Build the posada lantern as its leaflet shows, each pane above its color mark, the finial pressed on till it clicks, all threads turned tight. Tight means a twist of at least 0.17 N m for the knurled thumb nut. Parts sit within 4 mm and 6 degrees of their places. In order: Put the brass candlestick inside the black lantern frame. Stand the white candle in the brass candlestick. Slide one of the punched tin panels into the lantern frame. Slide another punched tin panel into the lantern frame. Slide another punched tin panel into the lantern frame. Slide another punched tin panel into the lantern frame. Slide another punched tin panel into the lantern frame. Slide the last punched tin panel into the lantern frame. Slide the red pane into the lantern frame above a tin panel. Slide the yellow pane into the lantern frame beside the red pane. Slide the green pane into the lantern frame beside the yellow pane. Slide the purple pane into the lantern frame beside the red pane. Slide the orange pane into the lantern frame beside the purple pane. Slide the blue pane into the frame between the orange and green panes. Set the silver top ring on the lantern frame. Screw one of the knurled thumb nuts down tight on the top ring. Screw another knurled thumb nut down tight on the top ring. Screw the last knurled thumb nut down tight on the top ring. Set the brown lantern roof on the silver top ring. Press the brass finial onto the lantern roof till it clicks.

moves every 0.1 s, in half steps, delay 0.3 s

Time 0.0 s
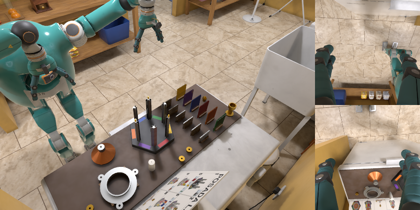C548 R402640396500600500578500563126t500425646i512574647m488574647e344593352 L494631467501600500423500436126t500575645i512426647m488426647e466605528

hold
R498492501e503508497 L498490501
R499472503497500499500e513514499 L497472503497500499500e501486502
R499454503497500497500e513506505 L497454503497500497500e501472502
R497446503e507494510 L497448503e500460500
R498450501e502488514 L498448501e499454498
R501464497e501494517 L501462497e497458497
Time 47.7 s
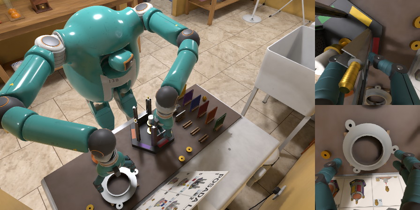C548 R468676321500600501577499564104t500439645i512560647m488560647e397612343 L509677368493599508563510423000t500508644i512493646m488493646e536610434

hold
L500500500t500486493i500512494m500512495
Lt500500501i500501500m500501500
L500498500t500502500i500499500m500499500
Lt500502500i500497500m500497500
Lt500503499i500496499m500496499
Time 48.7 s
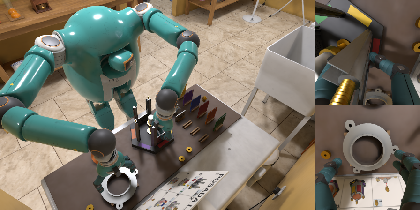C548 R468676321500600501577499564104t500439645i512560647m488560647e397612343 L509678368493599508563510423005t500512645i512490646m488490646e536611434

L503398501
L504386505t500501500
L510390513
L532422542499500498500
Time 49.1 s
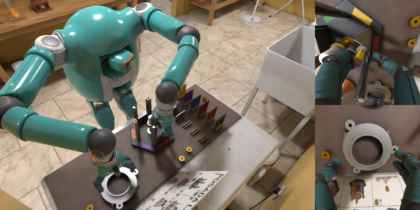C548 R468676321500600501577499564104t500439645i512560647m488560647e397612343 L509664368493599508563510423018t500518645i512483647m488483647e535601435

L554466575
L565508591497500499500
L565538589
L559562583500500500500
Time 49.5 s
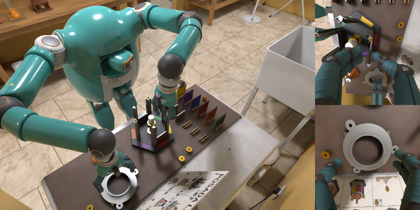C548 R467676321500600501577499564104t500439645i512560647m488560647e397612343 L514645374494600507563509423019t500519645i512483647m488483647e543591443

L553578573500498500500
L542590560
L531590543498500501500
L518576525
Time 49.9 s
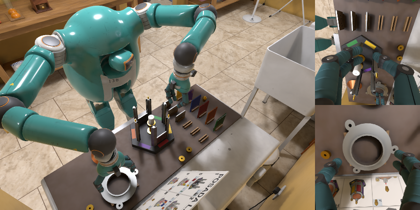C548 R468676321500600501577499564104t500439645i512560647m488560647e397612343 L527654393495600505564507423019t500519645i512483647m488483647e558596461

L508554512
L502528504
L500510500
hold
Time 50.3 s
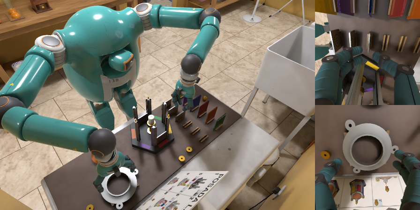C548 R468676321500600501577499564104t500439645i512560647m488560647e397612343 L533672401495600504564507423019t500519645i512483647m488483647e563604468

hold
L502516499
L502532499
L500536500
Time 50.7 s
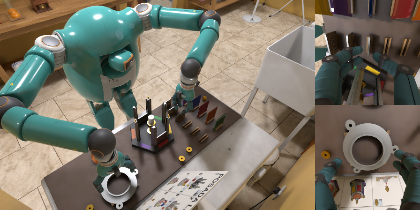C548 R468676321500600501577499564104t500439645i512560647m488560647e397612343 L533674402495600504564507423019t500519645i512483647m488483647e563605467

L500528500
L500518500
hold
hold
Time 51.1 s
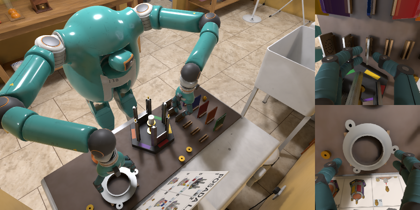C548 R468676321500600501577499564104t500439645i512560647m488560647e397612343 L533680402495600504564507423019t500519645i512483647m488483647e563608467

hold
Lt500495500i500505500m500505500
hold
Li500505500m500505500
Lt500495500i500505500m500506500
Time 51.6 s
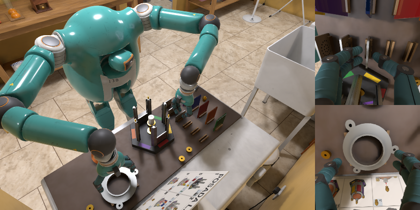C548 R468676321500600501577499564104t500439645i512560647m488560647e397612343 L533682402495600504564507423018t500518645i512483647m488483647e563609467

Lt500496500i500505500m500505500
Lt500496500i500505500m500506500
Lt500495500i500505500m500506500
Li500505500
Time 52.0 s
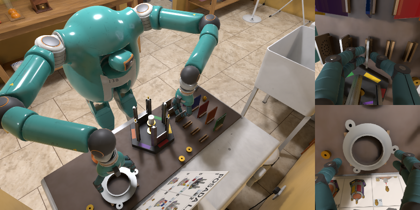C548 R468676321500600501577499564104t500439645i512560647m488560647e397612343 L533682402495600504564507423005t500512645i512489647m488490647e563609467

Lt500490495i500508496m500509496
Lt500479488i500516491m500517490
Lt500471480i500523486m500524485
Lt500472482i500521488
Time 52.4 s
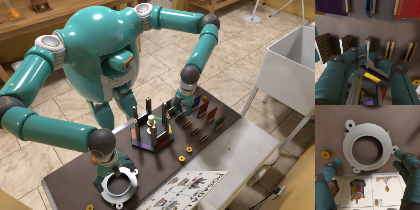C548 R468676321500600501577499564104t500439645i512560647m488560647e397612343 L533682402495600504564507423000t500510646i512492647m488493648e563609467

L500486500t500472482i500522488m500524487
L499462498499498498500e498472501
L491432491499480498500
L479406479499452498500
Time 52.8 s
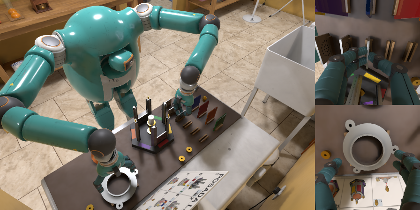C548 R468676321500600501577499564104t500439645i512560647m488560647e397612343 L533681402495600504564507423000t500508644i512493646m488494646e563608467

L467392467502428499500
L457390458502416499500
L453398453500412500500
L449404451500414500500
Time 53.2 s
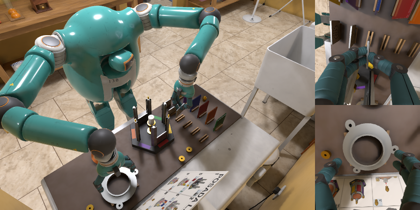C548 R468676321500600501577499564104t500439645i512560647m488560647e397612343 L529662397495600502585506447000t500508644i512493646m488494646e560598464

L453424453501428502500
L459452459499452503500
L472476473500476500500
L488490488500492500500
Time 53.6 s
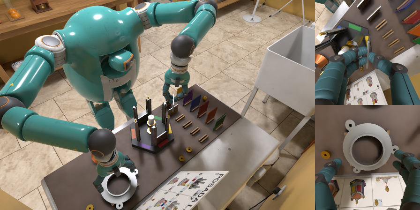C548 R468676321500600501577499564104t500439645i512560647m488560647e397612343 L519642387494600499600507505000t500508644i512493646m488494646e552587456

hold
hold
hold
L501516502496500502500
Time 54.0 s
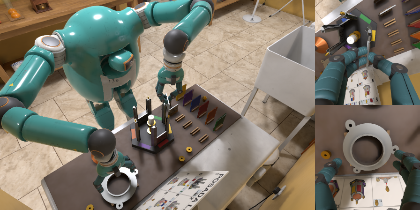C548 R468676321500600501577499564104t500439645i512560647m488560647e397613343 L515639383493600498598507516000t500508644i512493646m488494646e548585452

L500530504494500505500
L500532504
L499526503
L500528500
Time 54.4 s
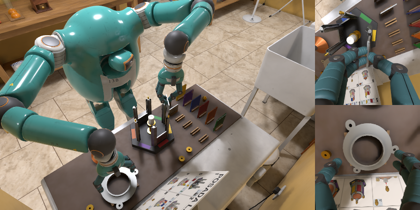C548 R468676321500600501577499564104t500439645i512560647m488560647e397612343 L515642384492600496598509516000t500508644i512493646m488494646e550587454

L500534500e503508501
L500554500
L500574500
L500590500498500501500
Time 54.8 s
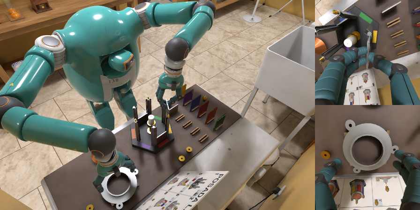C548 R468676321500600501577499564104t500439645i512560647m488560647e397612343 L515648384491599495598510516000t500508644i512493646m488494646e551589454

L500588500
L498580501
L498566501
L500548500
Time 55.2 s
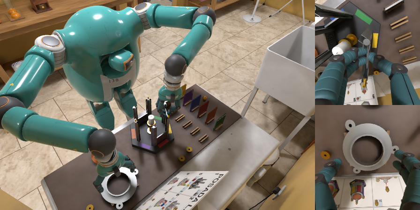C548 R468676321500600501577499564104t500439645i512560647m488560647e397612343 L515666384491599495598510516000t500508644i512493646m488494646e553598453

L500530500
L500514500
hold
hold
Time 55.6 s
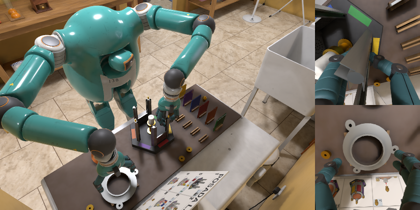C548 R468676321500600501577499564104t500439645i512560647m488560647e397612343 L515677384491599494598510516000t500508644i512493646m488494646e553603452

Lt500479488i500517492m500519490
L500500500t500493497i500506498m500507497
Lt500501500i500499500m500499500
Lt500502500i500498500m500498500
L503500501t500503500i500497500m500497500
L503494501t500504500i500496500m500496500
L500474500t500509500i500492500m500490500
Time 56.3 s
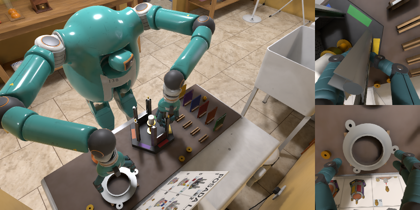C548 R468676321500600501577499564104t500439645i512560647m488560647e397612343 L515677384491599494598510516001t500510645i512492646m488492647e553604452

L499448498t500507500m500492500
L500416500
L501394502502502499500
L505388511502514499500t500500501
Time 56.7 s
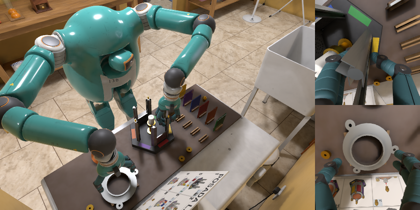C548 R468676321500600501577499564104t500439645i512560647m488560647e397612343 L515672384491599494598510516015t500517645i512485646m488485647e553601452

L510404526501530497500i500499500
L520450554500558496500
L531500578502586495500
L535542587503596497500
